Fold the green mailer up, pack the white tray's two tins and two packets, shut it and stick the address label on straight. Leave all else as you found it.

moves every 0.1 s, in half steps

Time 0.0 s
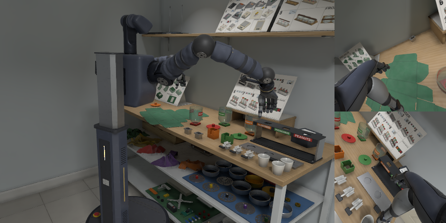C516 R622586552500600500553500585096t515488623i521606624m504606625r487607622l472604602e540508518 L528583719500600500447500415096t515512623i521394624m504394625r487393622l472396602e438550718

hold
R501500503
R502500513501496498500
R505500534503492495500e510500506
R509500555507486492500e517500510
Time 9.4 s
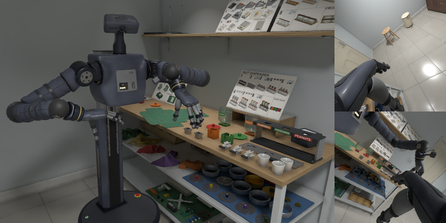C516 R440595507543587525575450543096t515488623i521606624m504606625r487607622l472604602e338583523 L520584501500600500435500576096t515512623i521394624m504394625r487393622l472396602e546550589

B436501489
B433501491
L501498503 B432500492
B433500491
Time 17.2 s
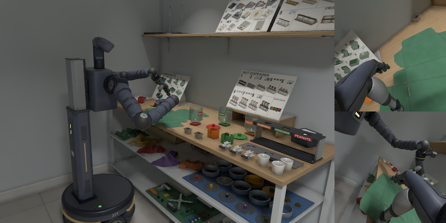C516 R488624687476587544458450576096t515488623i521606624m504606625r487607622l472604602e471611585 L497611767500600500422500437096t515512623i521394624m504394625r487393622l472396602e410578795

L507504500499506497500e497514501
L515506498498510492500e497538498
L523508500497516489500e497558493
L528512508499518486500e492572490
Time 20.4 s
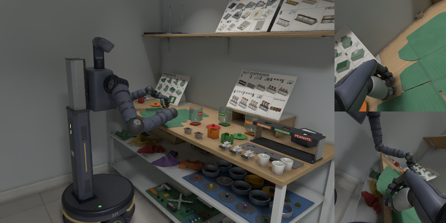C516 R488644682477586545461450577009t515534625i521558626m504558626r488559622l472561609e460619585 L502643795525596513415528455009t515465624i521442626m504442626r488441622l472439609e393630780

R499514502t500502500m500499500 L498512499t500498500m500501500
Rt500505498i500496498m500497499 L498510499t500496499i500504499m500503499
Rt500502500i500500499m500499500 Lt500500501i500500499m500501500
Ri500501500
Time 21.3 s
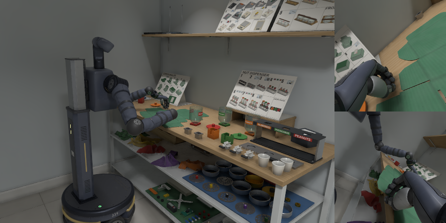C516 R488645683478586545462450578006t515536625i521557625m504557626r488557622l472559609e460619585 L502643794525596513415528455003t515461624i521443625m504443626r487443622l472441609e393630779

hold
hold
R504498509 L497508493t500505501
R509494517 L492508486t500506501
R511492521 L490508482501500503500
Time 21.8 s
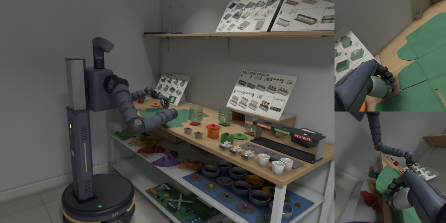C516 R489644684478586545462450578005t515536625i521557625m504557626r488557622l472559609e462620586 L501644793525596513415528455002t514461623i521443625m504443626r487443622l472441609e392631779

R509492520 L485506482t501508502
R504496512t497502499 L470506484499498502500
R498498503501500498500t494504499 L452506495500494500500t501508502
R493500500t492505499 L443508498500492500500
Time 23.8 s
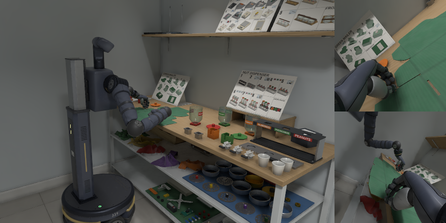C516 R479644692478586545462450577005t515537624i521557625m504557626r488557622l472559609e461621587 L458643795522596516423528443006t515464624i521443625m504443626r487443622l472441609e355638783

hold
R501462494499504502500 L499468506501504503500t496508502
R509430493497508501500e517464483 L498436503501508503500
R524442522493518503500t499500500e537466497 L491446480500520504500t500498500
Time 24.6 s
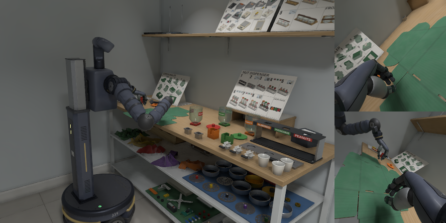C516 R492631706486589543490456589005t515537624i521557625m504557626r488557622l472559609e475613591 L452634783519598511407521471006t515464625i521443625m504443626r487443622l472441609e354633789

R552488569493538508500 L477504444499538509500
R551488570491536507500 L477504444499538509500
R555488572491536507500 L477502444499536509500
R555488572491538507500e531536588 L479502445498536508500
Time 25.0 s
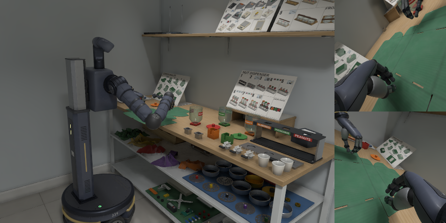C516 R502628719491591540514461591005t515537624i521557625m504557626r488557622l472559609e485617604 L448635772515599506401515495005t515463625i521443625m504443626r487443622l472441609e351630791

R553488571491538507500e527536595 L479502445498536508500
R553488571490536505500 L477502444499536509500
R553488571490536505500 L477502444499538509500
R553488571490538505500 L479504445499538509500
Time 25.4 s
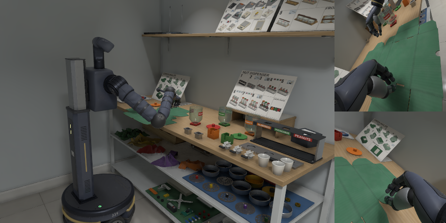C516 R516625736497594534544471585005t515537624i521557625m504557626r488557622l472559609e491622626 L442635758509600502404508527005t515463625i521443625m504443626r487443622l472441609e352628793

R553488571490538505500 L477504444499536509500
R553488571491536507500 L477502444499536509500
R553488571490536505500 L477502444499536509500
R553488571490536505500 L477502444499536509500
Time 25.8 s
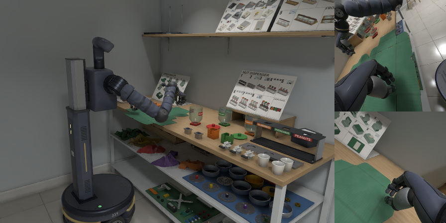C516 R528623752500596528567480571005t515537624i521557625m504557626r488557622l472559609e495620649 L437636745502600501415502552005t515463625i521443625m504443626r487443622l472441609e356628794

R548488568491534504500 L480502448499534509500
R528494543495522501500 L488500469499520506500
R510498515 L497500489499506502500
hold
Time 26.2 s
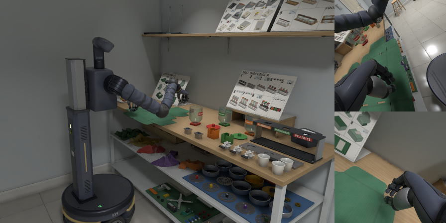C516 R533621759502597525576483562005t515537624i521557625m504557626r488557622l472559609e496616662 L435636739499600501422499563005t515463625i521443625m504443626r487443622l472441609e361628793

hold
hold
hold
R497502501
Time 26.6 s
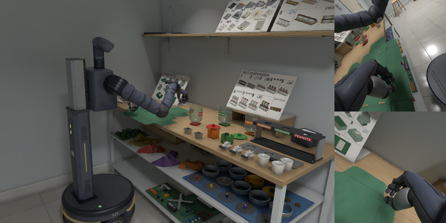C516 R533622759502597525576483562005t515537624i521557625m504557626r488557622l472559609e495616662 L435636739499600501422499562005t515463625i521443625m504443626r487443622l472441609e361628793

hold
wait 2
Rt504501500i500505501m500501500
Rt527512496i502525502m499515505r499506502l500501500
Rt545529484i504560492m499544505r498525504l496512501
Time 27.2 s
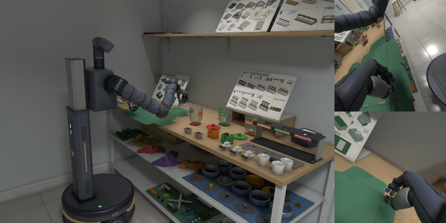C516 R533622759502597525576483562009t523539624i521565627m504560627r487558622l472559609e495617662 L435636739499600501422499562005t515463625i521443625m504443626r487443622l472441609e361628793

Rt544544469i505572477m500572493r496556497l489532497
Rt521550459i504557471m501575475r496570483l486549486
Rt497541463r497558474l492548477
Rt489523480m501520485r499531479l498528483
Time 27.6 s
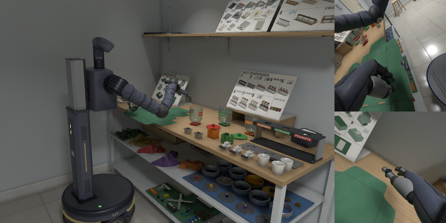C516 R533622759502597525576483562033t566594582i527639601m504644611r483631611l459608598e495617662 L435636739499600501422499562005t515463625i521443625m504443626r487443622l472441609e361628793

Rt492508494i500500499m500504497r500510490
Rt498500501i498483511m500490507r501499500l501500500
Rt503497503i497459514m500467514r502480511l502491506
Rt505495503i497454506m501447507r503457512l505473510
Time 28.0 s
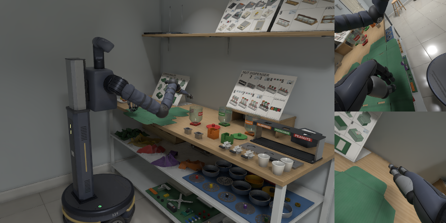C516 R533622759502597525576483562013t559601577i525622611m504635616r483635605l461616592e495617662 L435636739499600501422499562005t515463625i521443625m504443626r487443622l472441609e361628793

Rt506495502i498462496m501452497r503449503l507460504
Rt504497500i499480494r502461494l506463495
Ri500491497r501480493l503478492
Rt501499501i500495498m500495497
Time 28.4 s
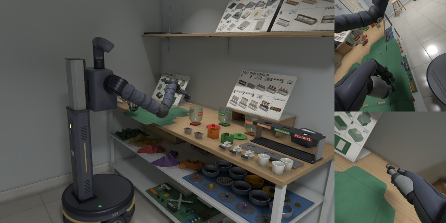C516 R533622759502597525576483562000t564596579i523583607m505587613r486581607l468571593e495617662 L435636739499600501422499562005t515463625i521443625m504443626r487443622l472441609e361628793

Ri500497498r500497499l501497498
R509508517502502501500 L498506499500504500500
R526520546508506502500 L499518497498508499500
R539528568513508501500 L501528498498510499500
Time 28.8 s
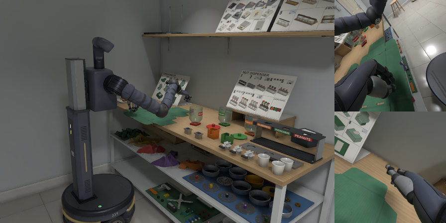C516 R536624764501596527578482560000t565595580i523580605m505584611r486579606l469569591e494616666 L435638739500600500424500565005t515463625i521443625m504443626r487443622l472441609e359628793

R543532572513508501500 L498530499500510500500
R543532572513508501500 L498524499500508500500
R541532571514508499500 L499516497
R534544560513508498500 L501510498
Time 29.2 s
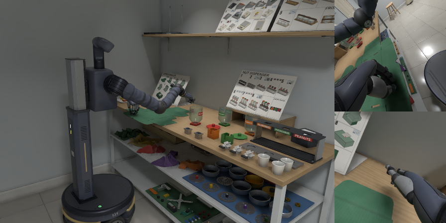C516 R545631780502593536581478554000t565595580i523580605m505584611r486578606l469568591e491613679 L435643739500600500427500569005t515463625i521443625m504443626r487443622l472441609e357629792

R522566537508506498500 L500510500
R513572517 L499512502m500499500
R504562505503502499500 L499514502
R499538502 L499512502
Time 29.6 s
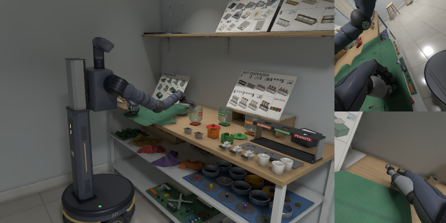C516 R548645785503592539582476551000t565595580i523580605m505584611r486578606l469568591e487614684 L435645739500600500428500569005t515463625i521443625m504444625r488443621l472441609e356630792

R499516502 L499508502m500498501
L499506502499500502500m500499500
Lr500499500
Lm500499501
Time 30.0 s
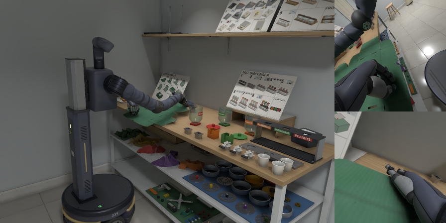C516 R548647785503592540583475551000t565595580i523580605m505584611r486578606l469568591e486615684 L435645738501600500428501569005t515463625i521443625m504444625r488444621l472441609e356630792

Lr500498501
hold
R501498498
hold
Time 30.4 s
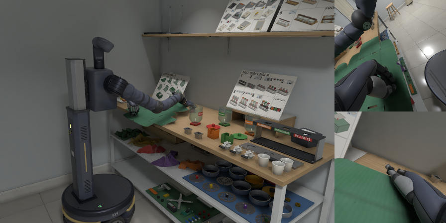C516 R548647785503592540583475551000t565595580i523580605m505584611r486578606l469568591e486615684 L435645739501600500428501569005t515463625i521443625m504443625r488443621l472441609e356630792

hold
hold
R487498490
R474496482 Lm499499501r500498502
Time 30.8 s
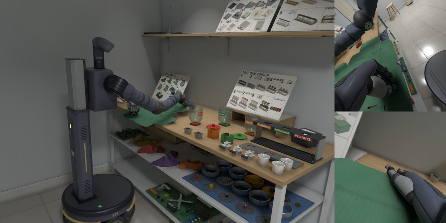C516 R546647784503592539583475551000t565595580i523580605m505584611r486578606l469568591e486617683 L435645739501600500428501569005t515463625i521443625m504443625r488443621l472441609e356630792

R469496477
R471494478 Lm499498501
R479488485e504510477 Lm500498501r499497501
R488480493 L500500504501496503500t500504500i500496500m500494501r499493501l500496500
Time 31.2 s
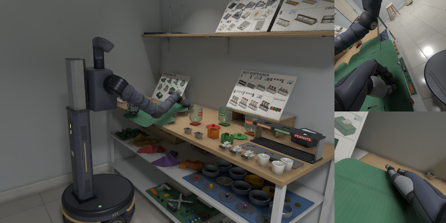C516 R541644780504592540583475550000t565595580i523581605m505584611r486579606l469568591e486622676 L434645738500600500428500569005t515463625i521443625m503443626r488444621l472441609e356630792

R494486499 L499468513500484500500t500512500i500488500m500485501r499483501l499488500
Rr501499499 L500436523500470500500t500520500i500481500m500478499r499477501l500484501
R500498500 L499440537499464502500t500525500i500477501m501474499r501475499l500477500
L502462548499464502500t500526500i500475500m501482500r501482500l500477498
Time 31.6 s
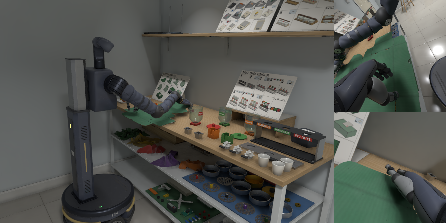C516 R541643780503592539583475551000t565595580i523580605m505584611r487578605l469568591e487621676 L435635745500600499414500551052t515486625i521420626m504417625r487417622l472418610e357627794

L503482558502464501500m500485500r501486499l501485498
Rr499500501 L504494563502462501500
L505500566500464500500l501498499
L504502568500464500500m500499500l500498499e469496500
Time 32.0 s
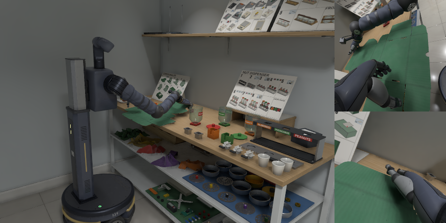C516 R541643780503592539583475551000t565595580i523580605m505584611r486578606l469568591e487621676 L436633759500600499403500525078t515500625i521407625m504406625r488407622l473408608e351624797

L504502568500462500500
L505500566500464500500
L505500566502464501500l500499500
L505502566502464501500l500500501
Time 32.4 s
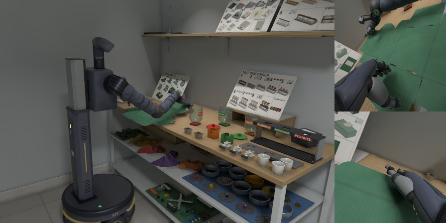C516 R541643780503592540583475551000t565595580i523580605m505584611r486578606l469568591e487621676 L437633774500600499400500497078t515500625i521407625m504407626r488407622l472405607e346623797

L505502566503464499500l500499500
L505500566503464499500
L503500565500464500500l500499500
L503500560500466500500
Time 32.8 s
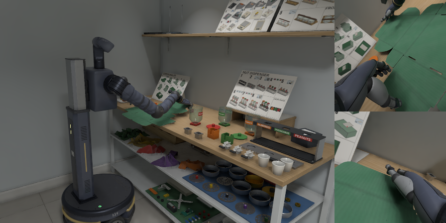C516 R541643780503592539583475551000t565595580i523580605m505584611r486578606l469568591e487621676 L437634789500600499405500470078t515500625i521407625m504407626r488407622l472404607e344622798

L502500539500478500500
hold
hold
hold
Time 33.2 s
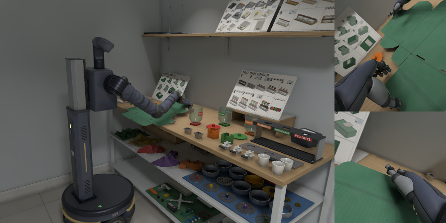C516 R541643780503592539583475551000t565595580i523580605m505584611r486578606l469568591e487621676 L438634792500600499407500464078t515500625i521407625m504407626r488407622l472405607e344621798

hold
hold
L492532498
L486558496502502501500
L488552497
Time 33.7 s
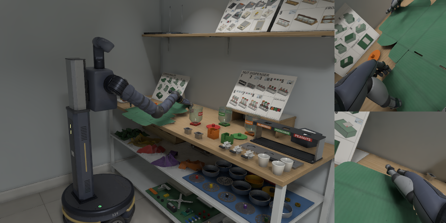C516 R541643780503592539583475551000t565595580i523580605m505584611r486578606l469568591e487621676 L436640791499600500407499464078t515500625i521407625m504407626r488406622l472405607e340623796

L496532500
L498526499
R500500500 L498526499
L498528499
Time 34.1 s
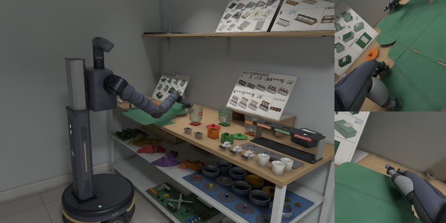C516 R541643779503592540583475551000t565595580i523580605m505584611r486578606l469568591e487621676 L436644791501600501407501464078t514500625i521407625m504407625r488406622l472405607e338624794

hold
Lt501499500
hold
R497494501 Lt501498500m501498501
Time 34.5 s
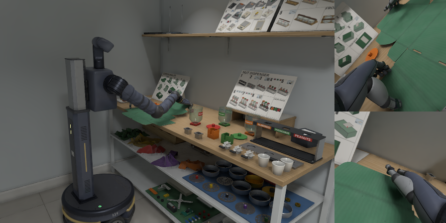C516 R540643779503592540583475551000t565595580i523580605m505584611r486578606l469568591e487621676 L436644792501600501407501464079t514501624i521407625m504408624r488406622l472405607e339624794

R479462497495498501500 Li500499500
R458428491488498504500
R450408491488498504500 Lt502497500m501498502
R450406491491498504500 Lm501497502
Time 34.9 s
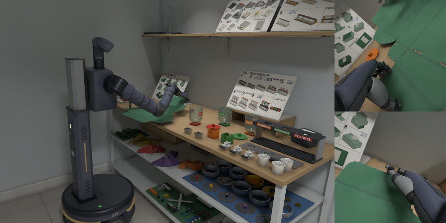C516 R534629777501594535583480552000t565595580i523583605m505584611r486578606l468569591e489618676 L436644791501600501407501464079t513502624i521408625m504408624r488406622l472405607e338624794

R445410490489496503500 Lt503496501
R439414489489496503500i500496500r501500499l500499501e520462514 L496526500
R437418485487496502500i500496500e529450506 Lt503495501m500496502
R435422480486498501500i500496500e525448508 Lt504495501
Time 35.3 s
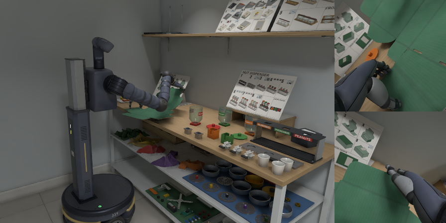C516 R520607772499596527582485555000t565595580i523580605m505584611r487579605l468570592e493610678 L436644792501600501406501465079t514501624i521406625m505407625r488406622l472405607e338624795

R429426474487498502500i500499500l501498499e514456515
R427432470488498504500i500501500l501498499e514456511 L498528499m499496502
R426438467487498506500e517448510
R424444464486498508500r500500501l500498499e517442510 Lt504495501
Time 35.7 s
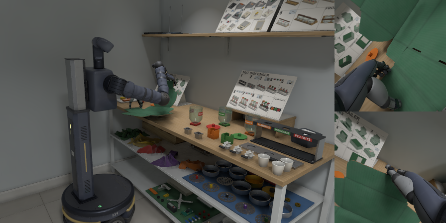C516 R503592764496598518581493558000t565595580i523580605m505584611r487578605l469569591e497600680 L436644791501600501406501465079t514501624i521406625m505407625r488406622l472405607e338624794

R419452463483498509500e519432507 Lm499496502
R418458462480498509500e520424502
R416464461480496509500e519412495 Lt505495501
R414472460480496509500e520394486
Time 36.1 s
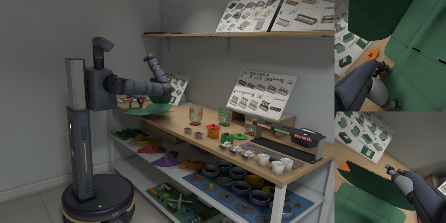C516 R483583754490599505580505560000t565595580i523580605m505584611r487578606l468568591e501584681 L436643791501600501406502465079t514501624i521406625m505407625r488406622l472405607e338623794

R414482457478498510500e514392485 Lt505494501m498495501e496508495
R413490459477500512500e500402496
R406500474478500513500e490418508 Lt506494501
R403514486480498514500l500501500e480432521 L498528499496498502500
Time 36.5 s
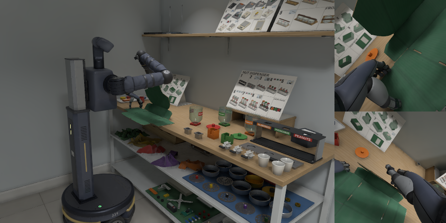C516 R462582745482598490579520558000t565595580i523580605m505584611r487579606l468567591e502562680 L436644791501600501406501465079t514500624i521406625m504407625r488406622l472405607e338623795

R414538484480498518500r499499499e483448513 Lm499496502
R433560479479500523500e495470497
R460580481485500521500e502482485 L500528500
R483594490491500515500e510506483 Lt506495501
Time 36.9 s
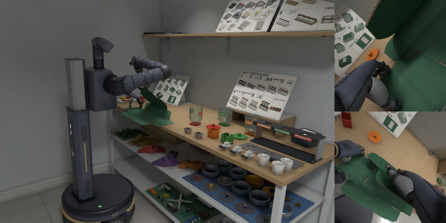C516 R449596740469593478575538554000t565595580i523580605m505584611r486578605l468568591e500554680 L436643791501600501406502465079t514500624i521406625m504406626r488406622l472405607e338624795

R501602503494500510500e511534493 Lt507494501
R517604515496500507500m499501500r501500500
R532600524 Lm499496501
R542596532500500500500
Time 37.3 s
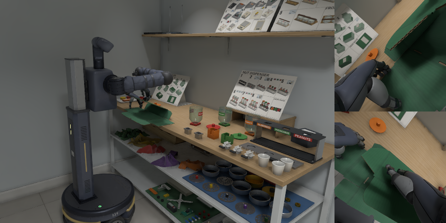C516 R452617742466591475573542553000t565595580i523580605m504583610r487578605l468568591e502564679 L436643791501600501406502465079t514500624i521406625m504406626r488406622l472405607e338624795

R545596534503500495500 Lt507494501
R540590531507500492500m500502501e503556499 Le495508492
R525556520506500494500e502536497
Re501512498 Lt508494501
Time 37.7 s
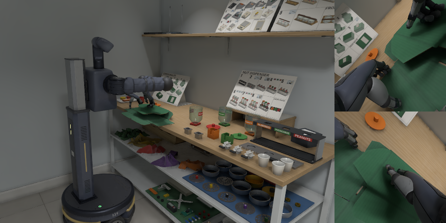C516 R459631747470593479575537555000t565595580i523580605m504579609r487578605l468568591e503574679 L436643791501600501406502465078t514499625i521406625m504406626r488406622l472405607e338624794

Rm501507503
R504510505m501508503 Lm498498500
hold
Rm501509503
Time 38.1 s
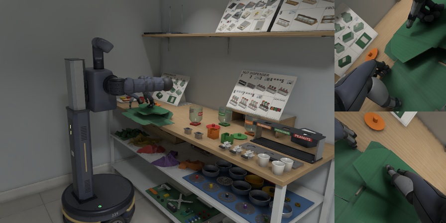C516 R459631747471593479575536555000t565595580i523580605m505580610r487578605l468568591e503574679 L436643791501600501406501465078t515499625i521406625m504405625r488406622l472405607e338624795

R497514498500500500500m501509502 Lt507496501m499499501
R490522494502500497500m501510502
R492528498 Lt507496500
R499528502m500509502 L499528502m499499501
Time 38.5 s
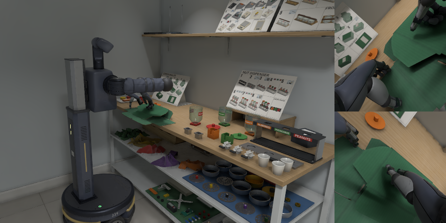C516 R457634746474595481577532555000t565595580i523580605m505582611r487578605l468568591e503575679 L436644791501600501406501465078t516499625i521406625m503405625r488406622l472405607e339624795

R502522504 Lm500500501
R504518505m500509502 L500528500
Rm500510502
Lt506497501m500501501
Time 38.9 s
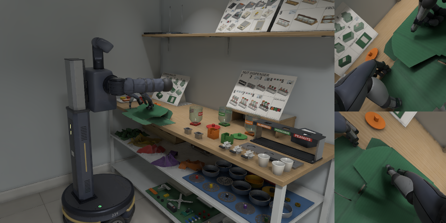C516 R457635746475595482577531556000t565595580i523580605m505582611r487578605l468568591e503575679 L435644791501600501406501465078t516499624i521406625m504405625r488406622l472405607e338624795

Lm500502501
Rm501510502 Lt505498501
hold
Lm500503502
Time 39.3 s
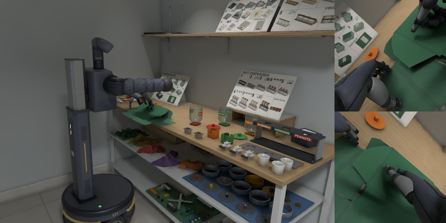C516 R457635746475595482577531556000t565595580i523580605m505583611r487578605l468568591e503575679 L435643791501600501406501465078t516499625i521406625m504405625r488406622l472405607e338624795

Rm501511502
Lt504498500
R505516503 Lt504498500m500503501
hold
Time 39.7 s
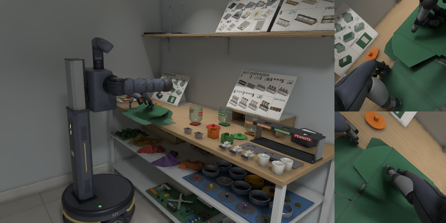C516 R457635746475595482577531556000t565595580i523580605m505583611r487578605l468568591e503575679 L436643791501600501406502465078t516499624i521406625m504405626r488406622l472405607e338624795

hold
Lt504498501m500504501
hold
Lt503499501
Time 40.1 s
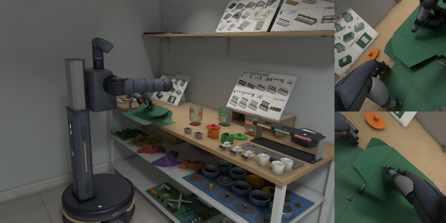C516 R457635746475595482577531556000t565595580i523580605m505584611r487578605l468568591e503575679 L436643791501600501406501465078t516499625i521406625m504406625r488406622l472405607e338624795

R504516505m501510503
hold
Lm500504501
Lt501498500i500502500m500502500
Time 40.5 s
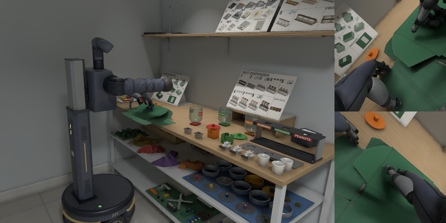C516 R457635746475595482577531556000t565595580i523580605m505584612r487578605l468568591e503576679 L436643791501600501407501465078t516499625i521406625m504406625r488406622l472405607e338624795

Rm500509502 Lt500494501i500504501
Lt500489501i500506501m500503500
R504516505 Lt500491500i500504500
Lt500491500i500504500
Lt500490500m501505500
